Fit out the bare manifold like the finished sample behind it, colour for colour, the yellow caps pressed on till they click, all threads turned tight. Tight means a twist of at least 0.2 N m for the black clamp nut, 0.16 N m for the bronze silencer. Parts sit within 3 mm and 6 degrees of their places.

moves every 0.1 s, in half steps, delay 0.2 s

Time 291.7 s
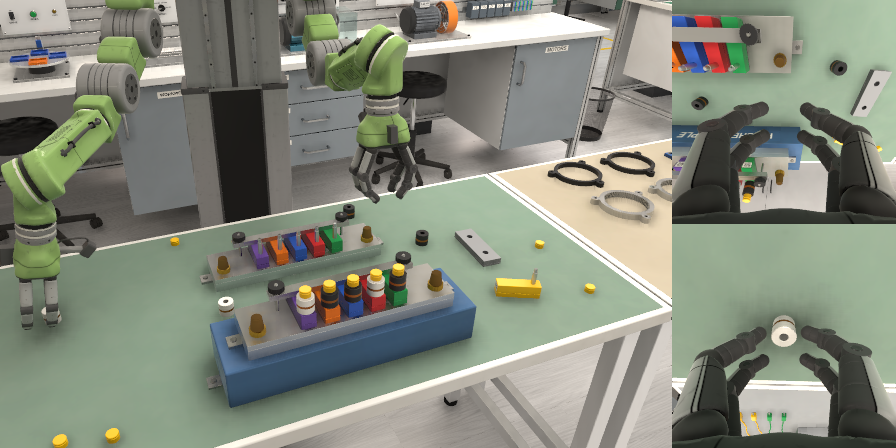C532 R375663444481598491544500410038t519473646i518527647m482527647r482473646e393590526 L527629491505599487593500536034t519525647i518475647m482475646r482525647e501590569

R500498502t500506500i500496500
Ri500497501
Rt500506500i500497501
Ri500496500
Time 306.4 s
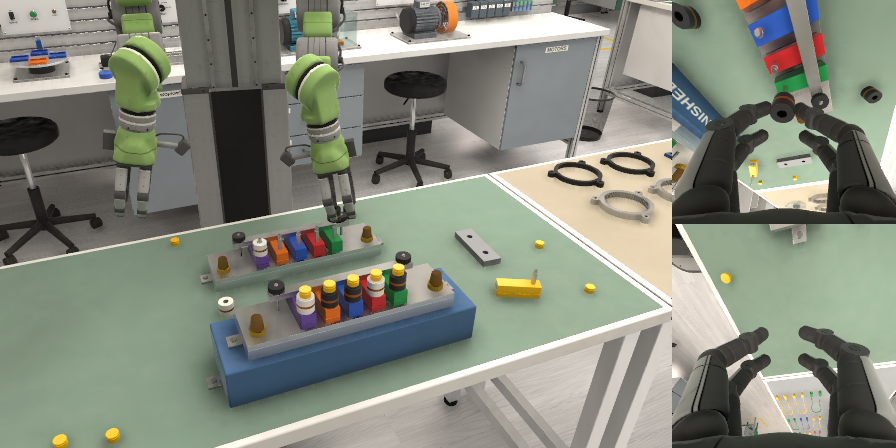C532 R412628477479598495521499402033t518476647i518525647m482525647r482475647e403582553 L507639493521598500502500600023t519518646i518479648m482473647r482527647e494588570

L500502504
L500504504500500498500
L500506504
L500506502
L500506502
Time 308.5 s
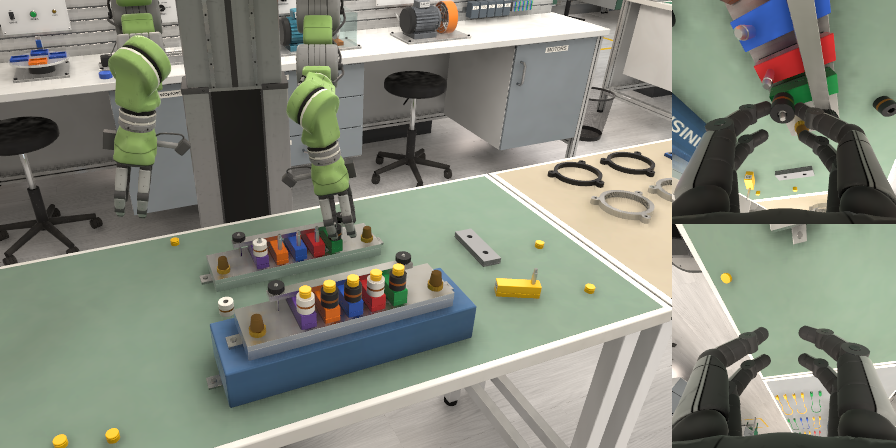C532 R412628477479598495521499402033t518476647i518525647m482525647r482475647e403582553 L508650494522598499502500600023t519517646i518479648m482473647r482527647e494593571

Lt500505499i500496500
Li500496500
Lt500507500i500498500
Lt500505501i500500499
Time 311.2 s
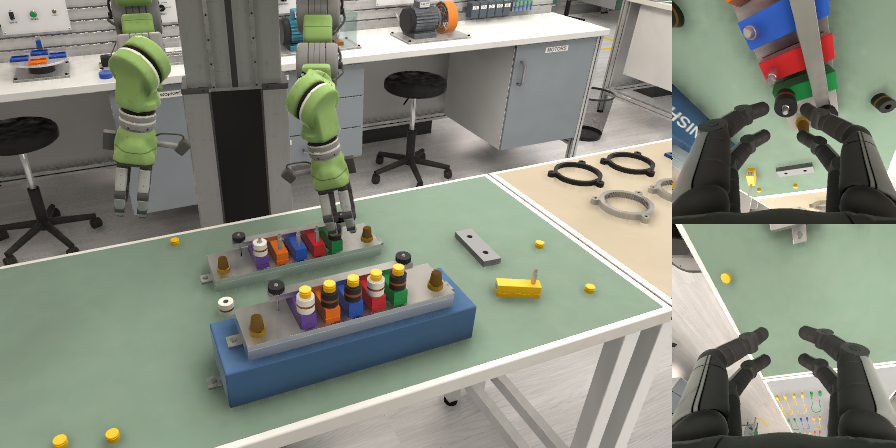C532 R412628477479598495521499402033t518476647i518525647m482525647r482475647e403582553 L508647493522598499502500600034t518525647i518475646m482476646r482524647e494591570

L500486502
L500494502
hold
hold
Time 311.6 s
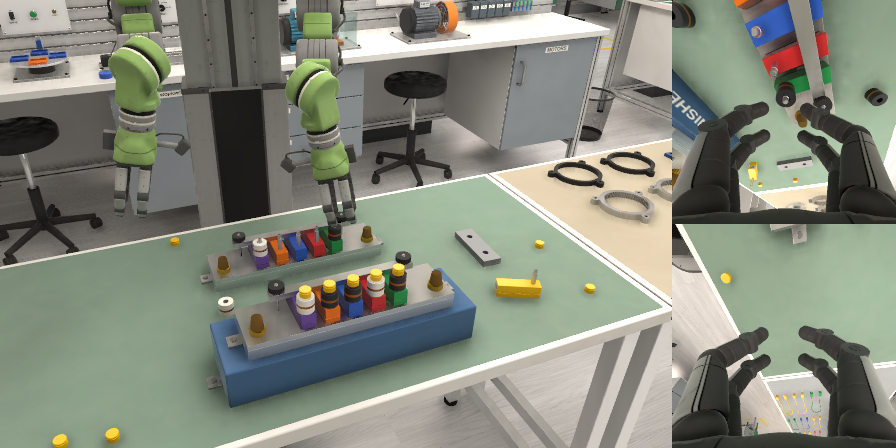C532 R412628477479598495521499402033t518476647i518525647m482525647r482475647e403582553 L508642493522598499502500600034t518525647i518475647m482476647r482525647e494589570

B501503500
B502511500
B504522500
B506533500
B508543500
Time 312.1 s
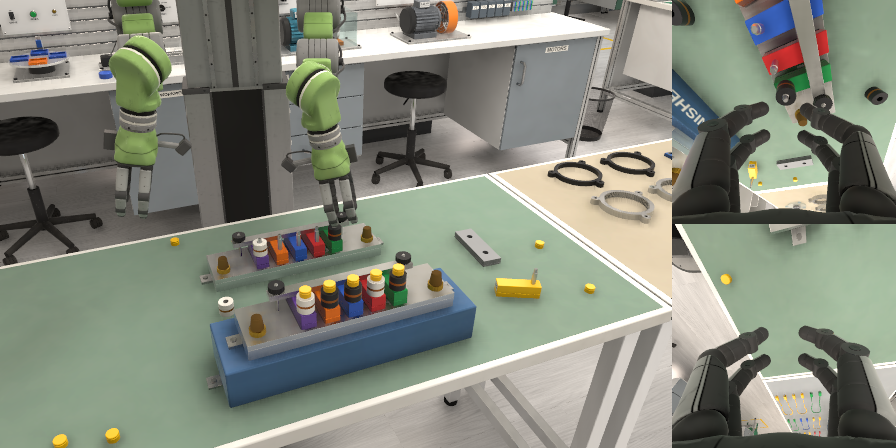C532 R413628477479598495521499402033t518476647i518525647m482525647r482475647e405582553 L509641493522598500502500600034t518525647i518475647m482476647r482525647e496589570

B510551500
B511557500
B511560500
B511560500
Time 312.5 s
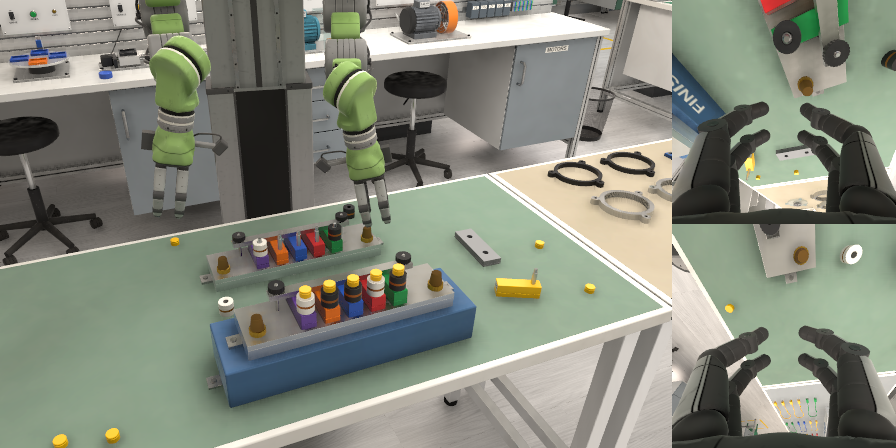C532 R432628477479598495521499402033t518476647i518525647m482525647r482475647e423582553 L527642493522598500502500600034t518525647i518475647m482476647r482525647e514589570

B511557499
B510552499
B509546500
B507538501
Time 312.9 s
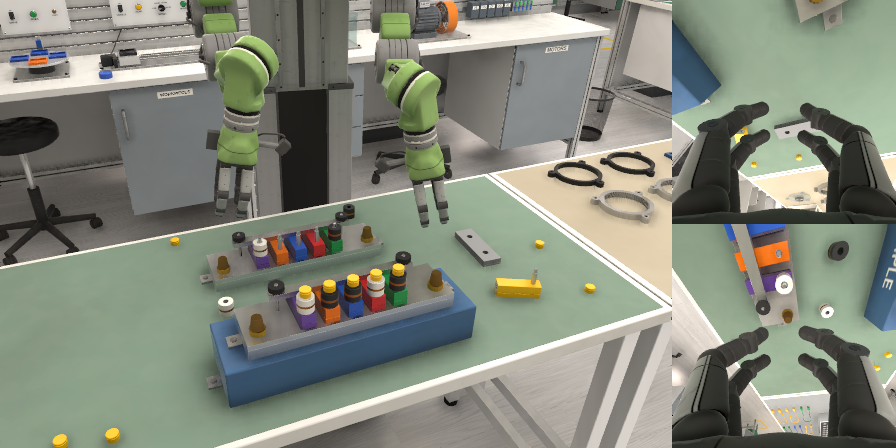C532 R456628477479598495521499402033t518476647i518525647m482525647r482475647e450582553 L551642493521598500502500600034t518525647i518475647m482476647r482525647e540589570

B505528500
B503517500
hold
hold
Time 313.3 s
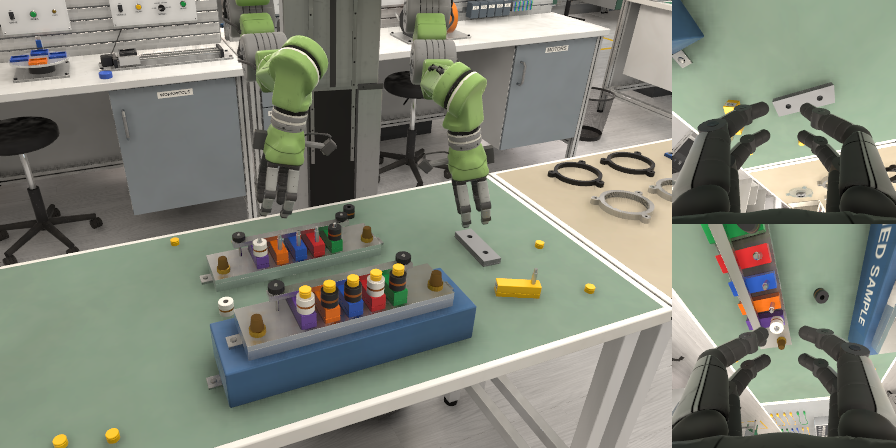C532 R477628477479598495521499402033t518476647i518525647m482525647r482475647e467582553 L572642493521598500502500600034t518525647i518475647m482476647r482525647e558589570

R493510492t500499500i500501500 B500500500
R499522480t500497500i500502500m500502500r500498500
R505542464502502500500
R506558449i500502500
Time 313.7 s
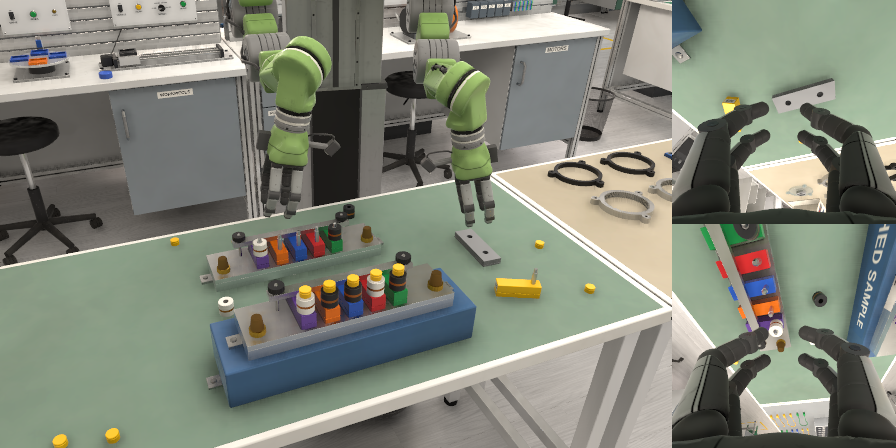C532 R477629477479598495521499402033t518475647i518525647m482525647r482475647e469583552 L573642493522598499502500600034t518525647i518475647m482476647r482525647e559589570

R502566440
R500566440498502498500
R496560448
R497550462
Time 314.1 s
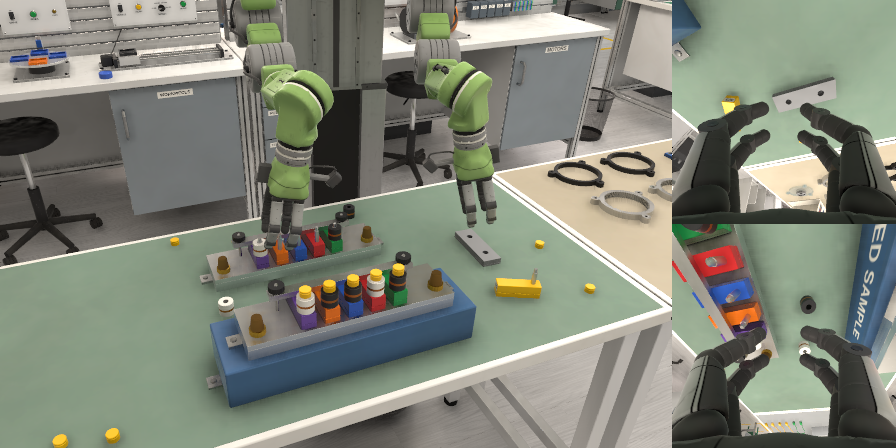C532 R478641466479598497520501402038t518473647i518527647m482527647r482473647e471586543 L574642493521598500502500600034t518525647i518475647m482476647r482525647e560589570

R501536480
R502522494
R500510502
R500504502
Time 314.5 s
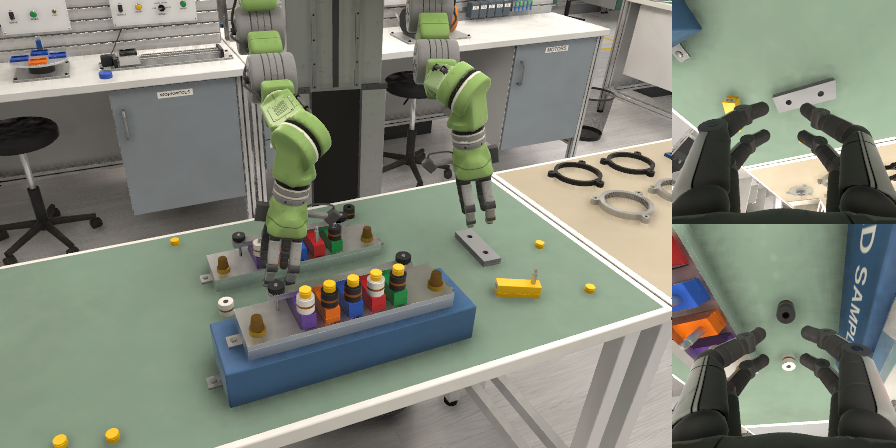C532 R478652457480598497518501402038t518473647i518527647m482527647r482473647e472588534 L573642493522598499502500600034t518525647i518475647m482476647r482525647e560589570

hold
hold
hold
hold
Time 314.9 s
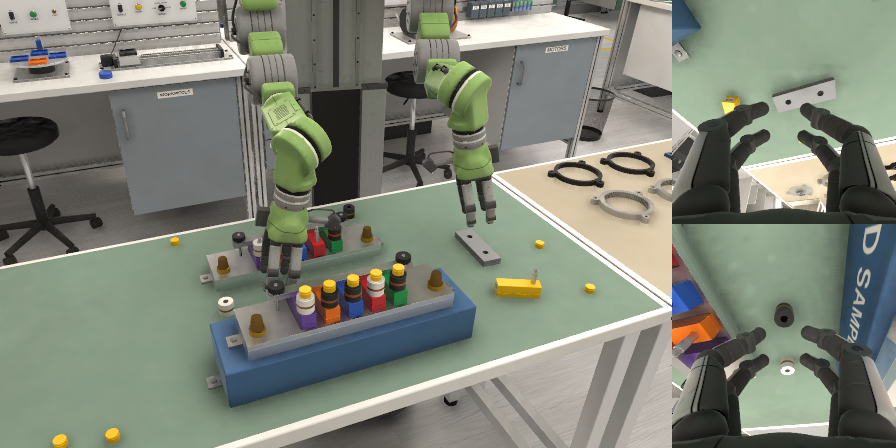C532 R478654457480598496519500402038t518473647i518527647m482527647r482473647e472588535 L573642493522598499502500600034t518525647i518475647m482476647r482525647e560589570

R500498504
R502498504
hold
R502498502
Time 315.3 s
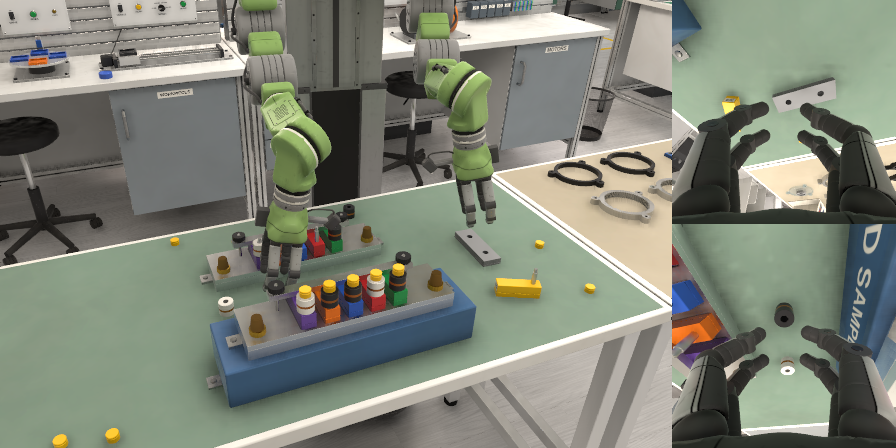C532 R478654457480598496519500402038t518473647i518527647m482527647r482473647e472588535 L573642493522598500502500600034t518525647i518475647m482476647r482525647e560589570

hold
hold
R500510502
R500522500
R500532500
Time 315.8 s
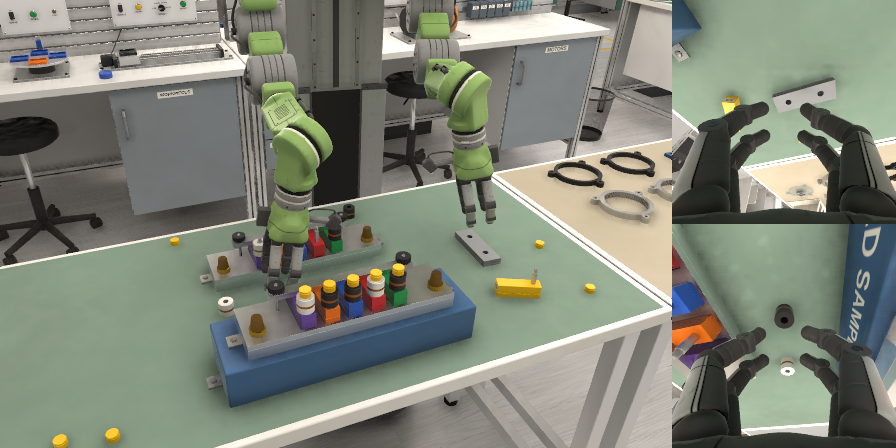C532 R478654457480598496519500402038t518473647i518527647m482527647r482473647e472588535 L573642493522598500502500600034t518525647i518475647m482476647r482525647e560589570

R500536500
R500530502
R500518502
R500508502
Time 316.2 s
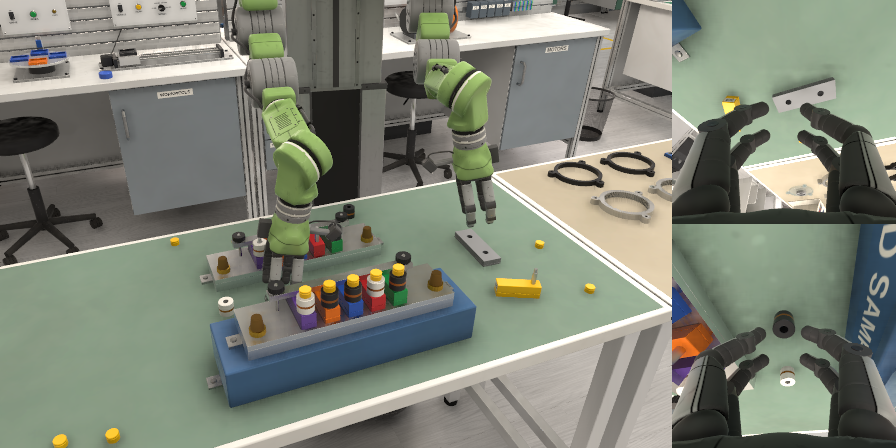C532 R478660457480598496519500402038t518473647i518527647m482527647r482473647e473590534 L573642493522598500502500600034t518525647i518475647m482476647r482525647e560589570

hold
R500500502
hold
hold
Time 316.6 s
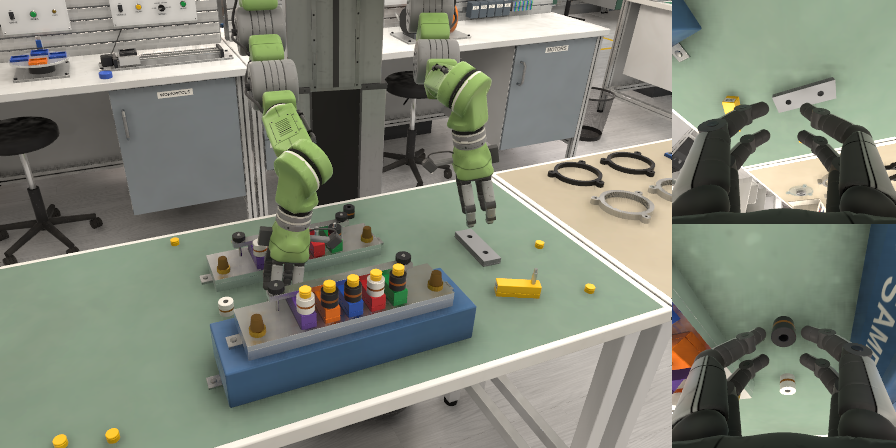C532 R478663457480598496519500402038t518473647i518527647m482527647r482473647e473591534 L573642493522598500502500600034t518525647i518475647m482476647r482525647e560589570

hold
Rt500507500i500497501
hold
Rt500507500i500497501
Ri500496500
Ri500495500
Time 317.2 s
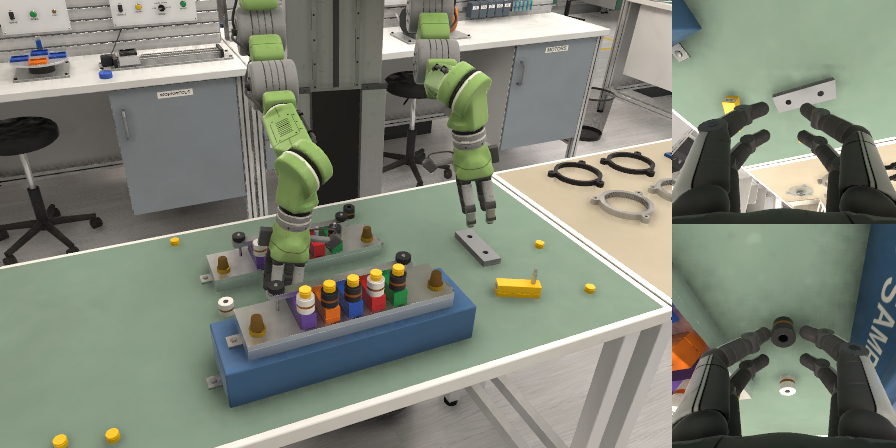C532 R479663457480598496519500402030t518479647i518525648m482527647r482473647e473591534 L573642493522598500502500600034t518525647i518475647m482476647r482525647e560589570

Ri500495500
Ri500495500
Rt501500500i500494499
Rt501500499i500494498
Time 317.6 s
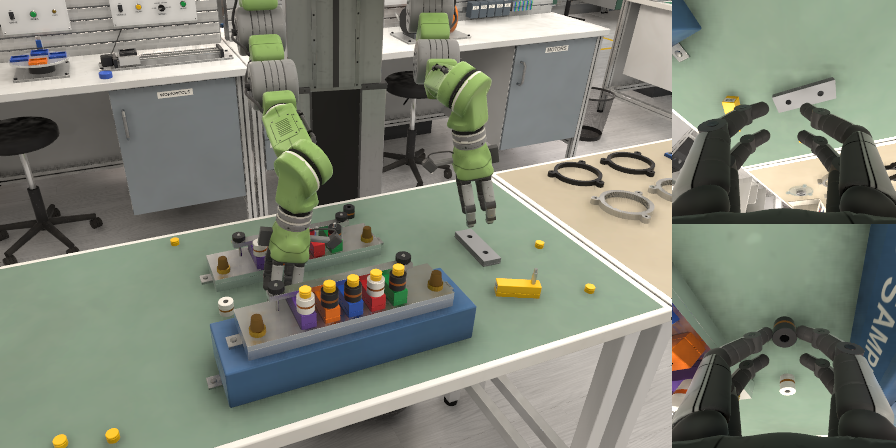C532 R479663457480598496519500402025t518480647i518521648m482527647r482473647e473591534 L573642493522598500502500600034t518525647i518475647m482476647r482525647e560589570

hold
Rt501503498
Rt500504498
R500496502t500506498
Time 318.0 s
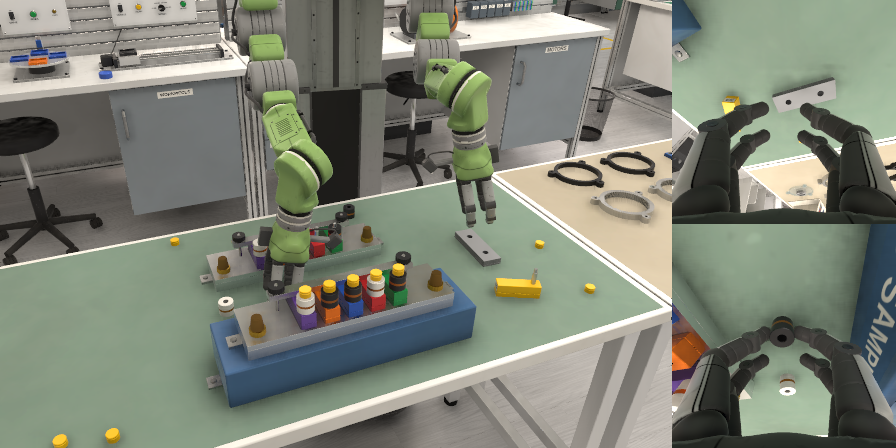C532 R478663457480598496519500402024t519479647i518518647m482527647r482473647e473591534 L573642493522598500502500600034t518525647i518475647m482476647r482525647e560589570

R500484502t499507499
R498468506
R496450522500496500500
R491434543500492500500
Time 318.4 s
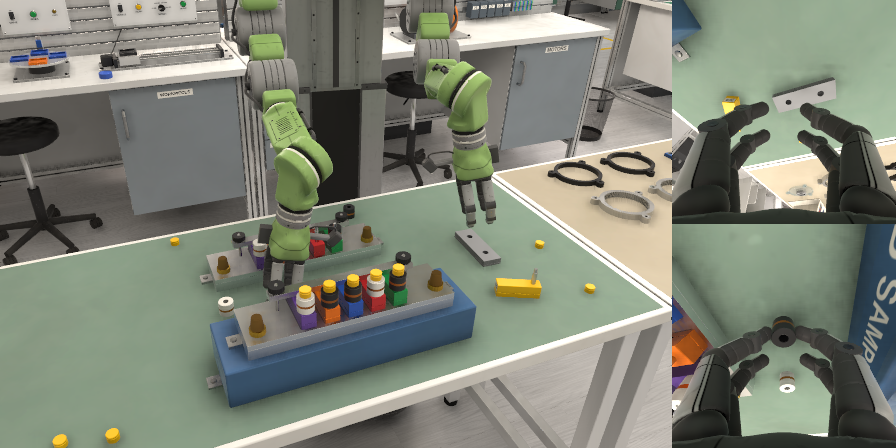C532 R479662457480598496519500402023t519481646i518519647m482527647r482473647e473591534 L573642493522598500502500600034t518525647i518475647m482476647r482525647e560589570

R488428559500488500500
R487430569500486500500
R485432571502486500500e485496563
R487436567502486502500
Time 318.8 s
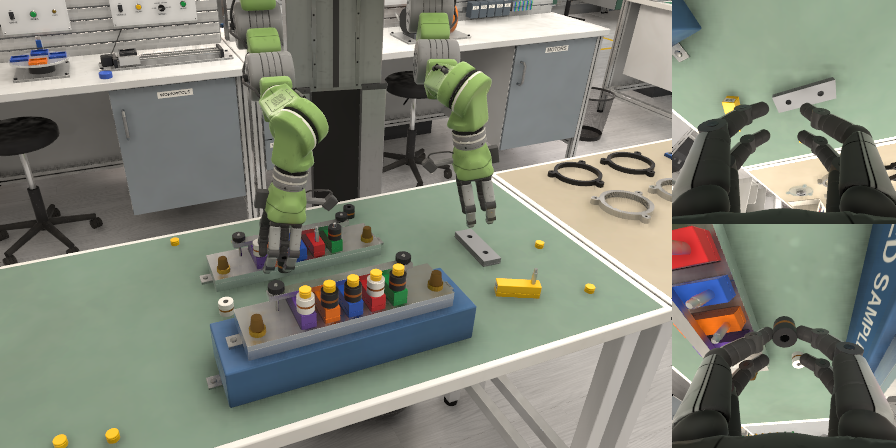C532 R477649465480598494524499403022t518482646i518520648m482527647r482473647e470589543 L573642493522598500502500600034t518525647i518475647m482476647r482525647e560589570

R488460555502488502500
R491486541502490500500
R496506522
R499514508
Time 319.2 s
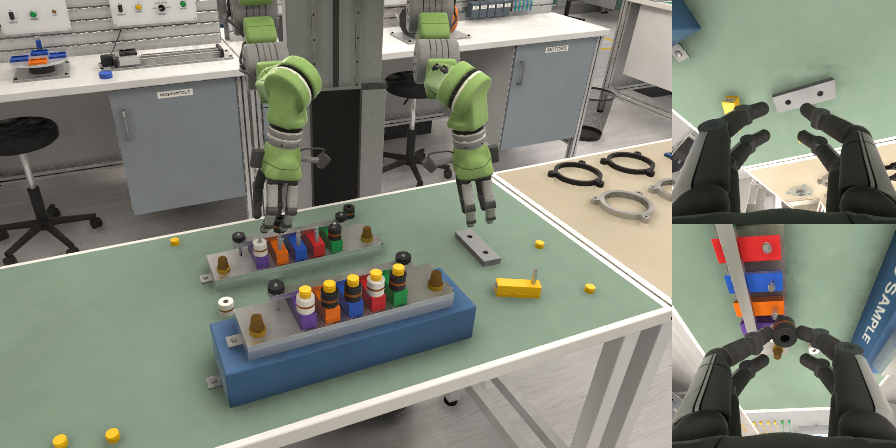C532 R474637480481598492535499406022t518482646i518520648m482527647r482473647e467588557 L573642493522598500502500600034t518525647i518475647m482476647r482525647e560589570

R500512504
hold
R498500502
hold
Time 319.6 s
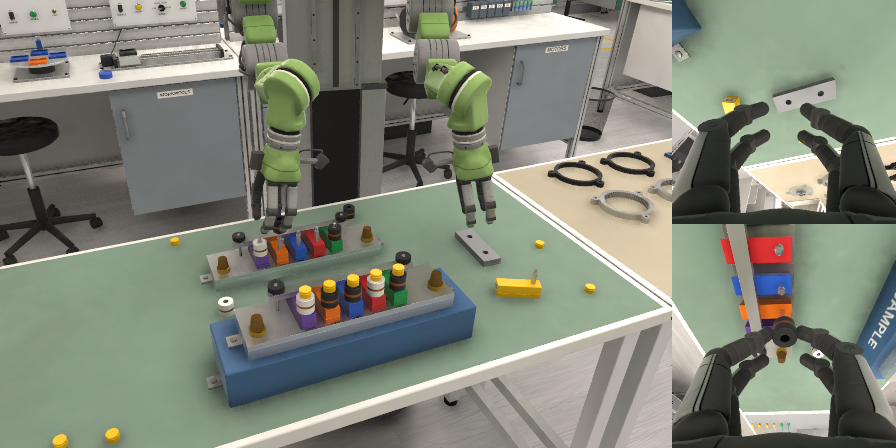C532 R474639481481598492536499407022t518482646i518520648m482527647r482473647e466589560 L573642493522598500502500600034t518525647i518475647m482476647r482525647e560589570

hold
hold
R500502504500500502500
R498504504
R498506504500500502500
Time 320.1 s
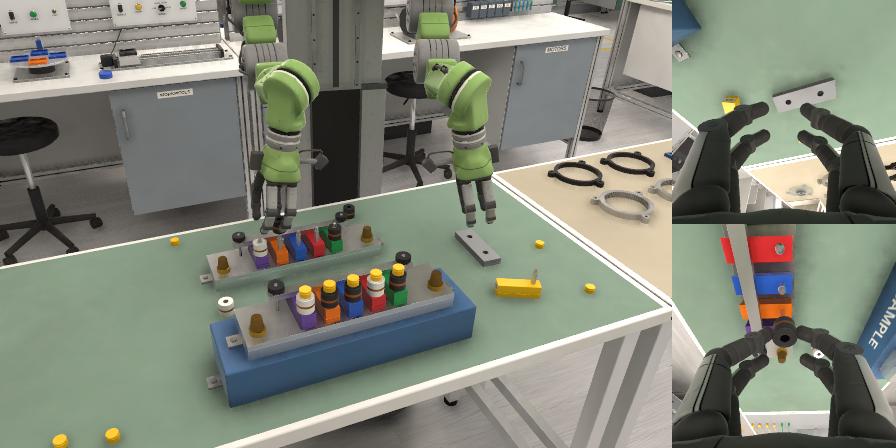C532 R474639481481598492536500407022t518482646i518520648m482527647r482473647e466589560 L573642493522598500502500600034t518525647i518475647m482476647r482525647e560589570

R498506504
R500508502
R500508502
R500512502
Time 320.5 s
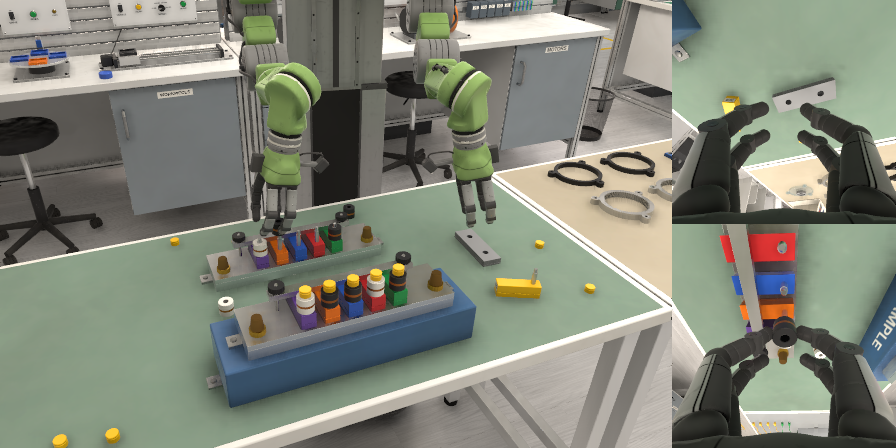C532 R473640482480598493536500407022t518482646i518520648m482527647r482473647e466590560 L573642493522598500502500600034t518525647i518475647m482476647r482525647e560589570

R500514502
R500516502
R500516502
R500518502
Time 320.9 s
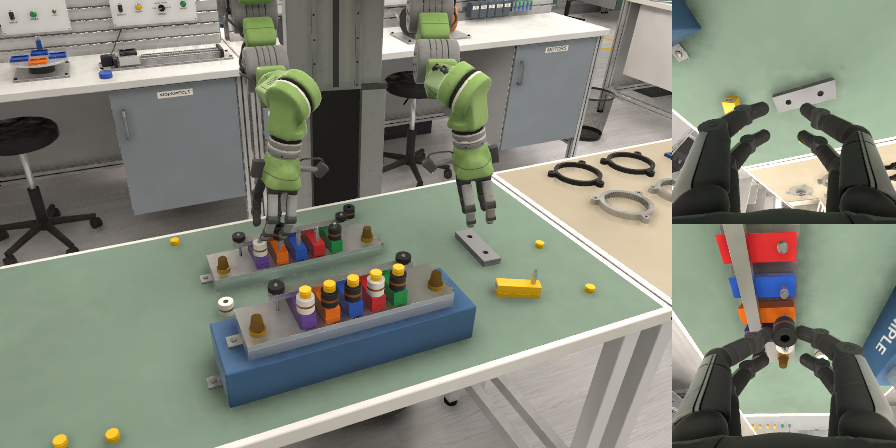C532 R473643482480598493536501407022t518482646i518520648m482527647r482473647e466591560 L573642493522598500502500600034t518525647i518475647m482476647r482525647e560589570

R500516502
R498514502
R498512502
R500510502
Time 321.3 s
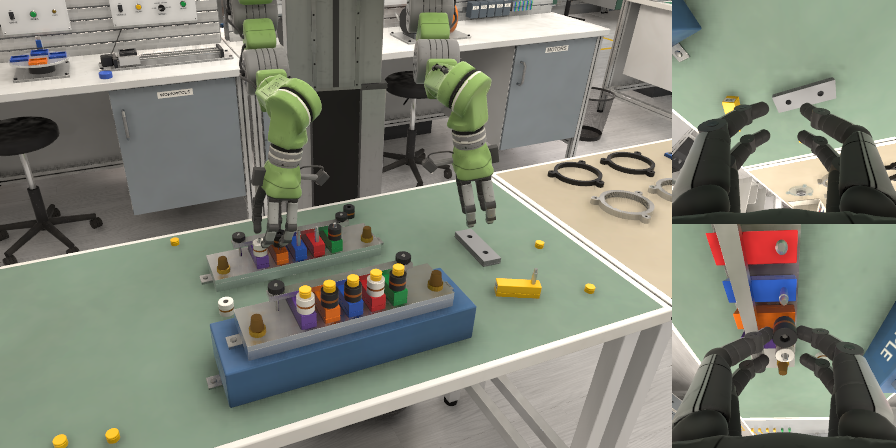C532 R473647482480598493536500407022t518482646i518521648m482527647r482473647e466592561 L573642493522598500502500600034t518525647i518475647m482476647r482525647e560589570

R500506502
R500504502
hold
hold
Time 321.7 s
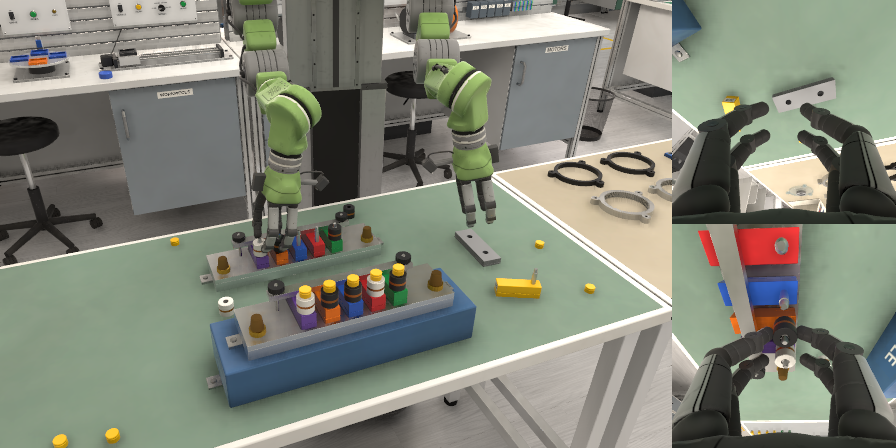C532 R473650482480598493536500407022t518482646i518521648m482527647r482473647e466593561 L573642493522598500502500600034t518525647i518475647m482476647r482525647e560589570

Rt500494500i500504500
Rt500495499
Rt500496498
Rt500494500i500503500
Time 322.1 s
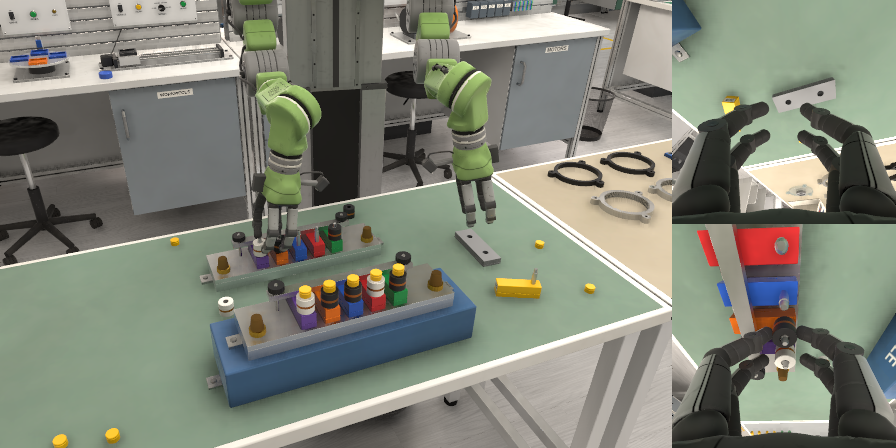C532 R473650482480598492536500407024t518481646i518521647m482527647r482473647e466593561 L573642493522598500502500600034t518525647i518475647m482476647r482525647e560589570

Rt500494501i500501500
Ri500500499
Rt500498501
hold
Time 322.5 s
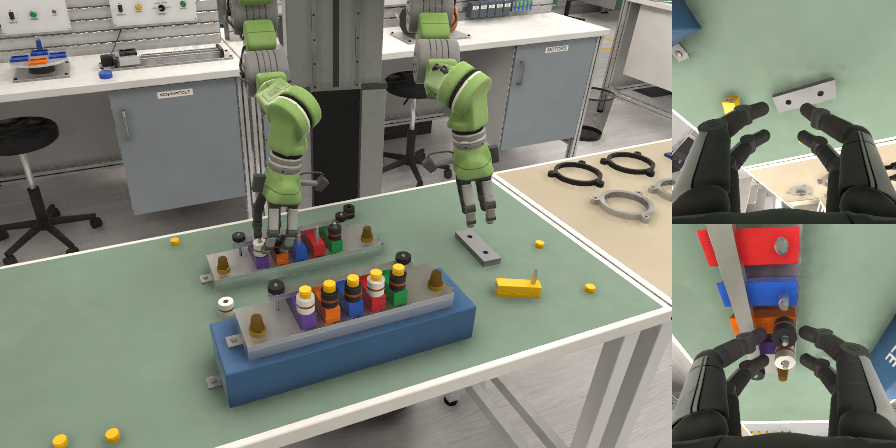C532 R473650482480598493536500407036t518473646i518525647m482527647r482473647e466593561 L573642493522598500502500600034t518525647i518475647m482476647r482525647e560589570

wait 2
R500486502t500501500i500503500
R500468504
R507446514500504500500
R516436529500512500500
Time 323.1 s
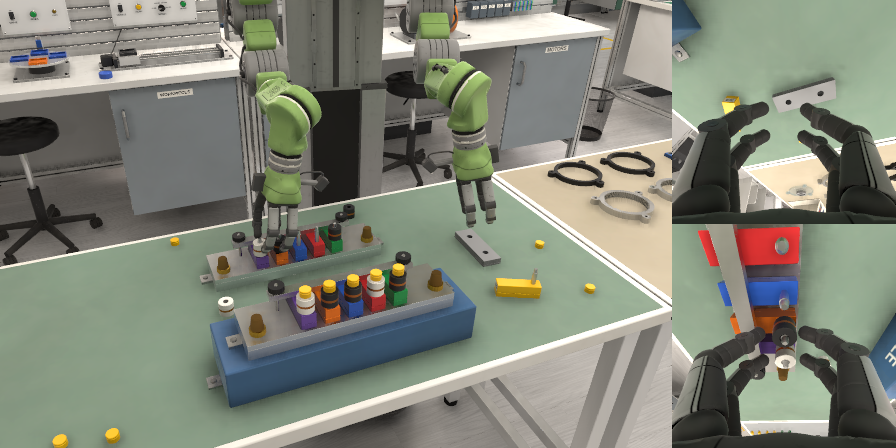C532 R473649482480598492536500407037t518472647i518525647m482527647r482473647e466593561 L573642493522598500502500600034t518525647i518475647m482476647r482525647e560589570

R532462556500526500500
R546498579500538500500
R553516590500544500500
R555522590502544500500
